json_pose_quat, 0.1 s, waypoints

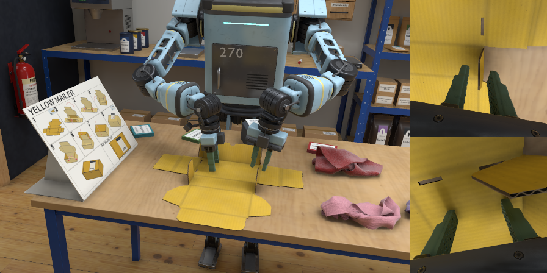R 453 -52 16, 0 15 -99, -100 3 0, 60. L 555 102 80, -2 -14 -99, 24 96 -14, 26. Base. Camera 1558 99 571, -91 -15 -38, -18 98 3
{"right": {"position": [0.453, -0.052, 0.016], "rotation": [0.054, -0.694, 0.716, 0.052], "gripper": 0.060}, "left": {"position": [0.555, 0.102, 0.080], "rotation": [0.002, -0.123, -0.990, 0.070], "gripper": 0.026}, "base": [0.000, 0.000, 0.000]}

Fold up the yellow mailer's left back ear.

{"right": {"position": [0.452, -0.052, 0.005], "rotation": [0.054, -0.699, 0.711, 0.055]}, "left": {"position": [0.555, 0.104, 0.080], "rotation": [0.005, -0.214, -0.975, 0.062], "gripper": 0.052}, "base": [-0.001, 0.000, 0.000]}
